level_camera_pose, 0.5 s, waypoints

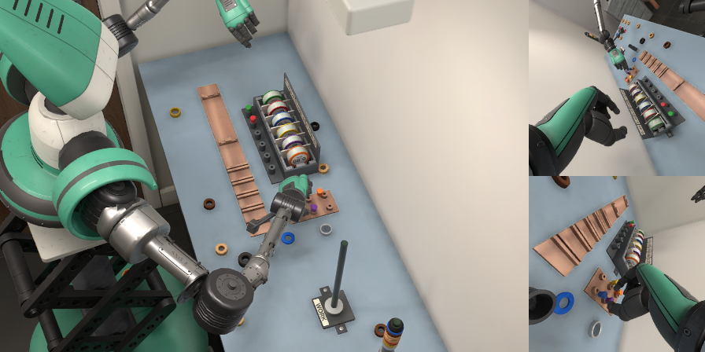R 94 1481 1009, 46 87 16, -31 -1 95, 12, tips 15 28 124, 15 66 125, 6 44 75, -10 40 66, -21 39 59. L -51 1254 1369, 39 91 12, -30 0 95, 16, tips 15 -25 124, 15 -68 126, 6 -44 74, -10 -40 66, -21 -39 60. Base. Camera 1540, 0 80 60, 100 0 0
R523870502546587516469499595012t500500500i500500500m500500500r500500500l500500500 L487814592539591512470500595016t500500500i500500500m500500500r500500500l500500500 B500500500

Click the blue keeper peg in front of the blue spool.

R523874503546588516469499595012t500499500 L487813592539591512470501595015 B500501500
